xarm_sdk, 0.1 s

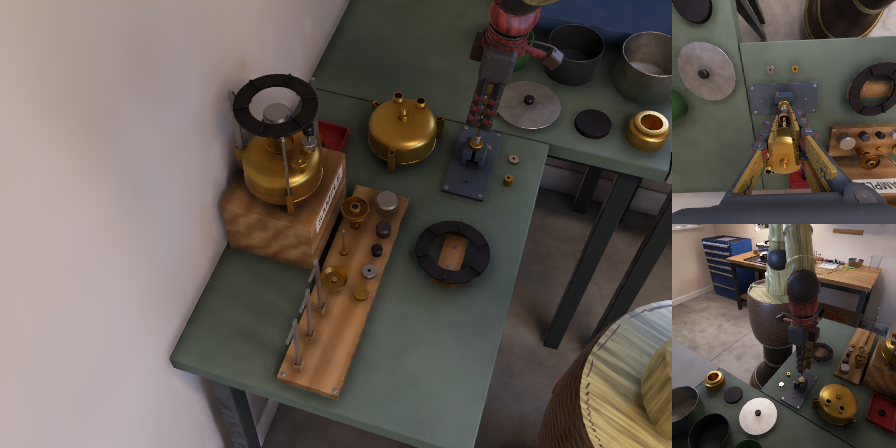R 578 -228 137, 7 4 -100, -43 90 0, 19. Camera 83 616 1162, 41 -40 -82, -71 -70 -2
arm.set_servo_cartesian([577.7, -228.1, 136.6, 179.8, 4.3, -154.5])
arm.set_gripper_position(123)

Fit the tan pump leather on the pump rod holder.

arm.set_servo_cartesian([577.8, -228.2, 137.0, 179.7, 4.2, -154.5])
arm.set_gripper_position(214)
